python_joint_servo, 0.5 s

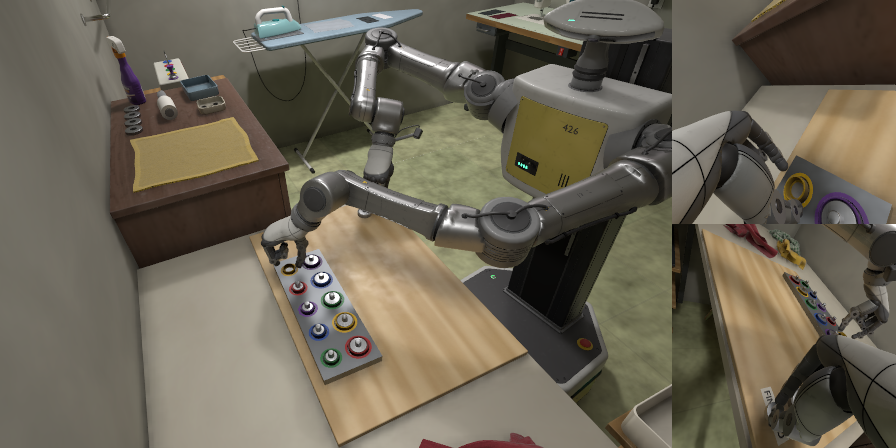R joints 53 97 -56 134 -100 44 -157, 433 -264 47, 0 0 -100, 82 57 0, 0, tips 16 37 134, 17 60 135, 7 47 77, -11 43 69. L joints 84 7 -61 58 59 -62 27, 768 -186 57, 0 0 -100, -76 64 0, 23, tips 14 -24 134, 17 -77 135, 7 -48 70, -11 -46 62. Torso joints 544. Base. Camera 1003 483 713, -38 -68 -62, -84 53 -7
right.servo_j([0.920, 1.698, -0.975, 2.335, -1.740, 0.761, -2.743])
right.gripper.move(0.000)
right.move_thumb(0.016, 0.037, 0.134)
right.move_index(0.017, 0.060, 0.135)
right.move_middle(0.007, 0.047, 0.077)
right.move_ring(-0.011, 0.043, 0.069)
left.servo_j([1.463, 0.124, -1.066, 1.009, 1.036, -1.085, 0.471])
left.gripper.move(0.023)
left.move_thumb(0.014, -0.024, 0.134)
left.move_index(0.017, -0.077, 0.135)
left.move_middle(0.007, -0.048, 0.070)
left.move_ring(-0.011, -0.046, 0.062)
torso.move(0.544)
base.move(0.000, 0.000, 0.000)

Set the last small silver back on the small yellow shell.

right.servo_j([1.039, 1.570, -0.949, 2.202, -1.702, 0.913, -2.695])
right.move_thumb(0.017, 0.049, 0.130)
right.move_index(0.019, 0.050, 0.131)
right.move_middle(0.007, 0.047, 0.072)
right.move_ring(-0.011, 0.044, 0.063)
left.servo_j([1.377, 0.324, -1.026, 1.360, 0.983, -1.214, 0.609])
left.gripper.move(0.035)
left.move_thumb(0.013, -0.016, 0.134)
left.move_index(0.017, -0.086, 0.135)
left.move_middle(0.007, -0.047, 0.079)
left.move_ring(-0.011, -0.043, 0.071)
